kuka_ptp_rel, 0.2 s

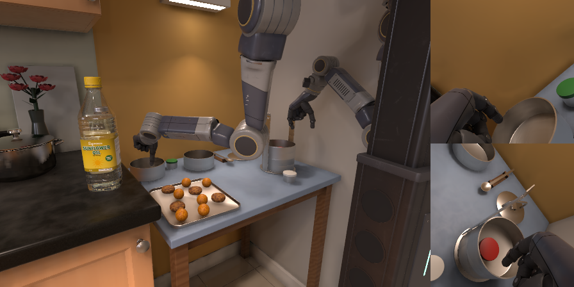R joints 4 6 -15 125 0 -103 -14, 378 -151 221, -11 -20 -97, 90 39 -18, 46, tips 15 5 124, 15 88 125, 6 44 74, -10 41 65, -21 39 59. L joints 1 18 49 77 35 -50 -62, 544 430 112, 37 4 -93, -92 -10 -38, 45, tips 15 -6 124, 15 -88 125, 6 -44 74, -10 -40 66, -21 -39 60. Torso joints 697. Base. Camera -395 501 403, 91 -33 -26, -35 -94 0

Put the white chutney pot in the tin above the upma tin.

R: PTP_REL {A1 -6.86, A2 -6.26, A3 -6.45, A4 2.57, A5 -14.94, A6 1.53, A7 13.08}
R: SET_ring({ring_x 0.0, ring_y -1.1, ring_z 0.6})
L: PTP_REL {A1 -0.02, A2 0.04, A3 -0.02, A4 -0.06, A5 -0.07, A6 0.05, A7 0.02}
L: GRIP(45.1)
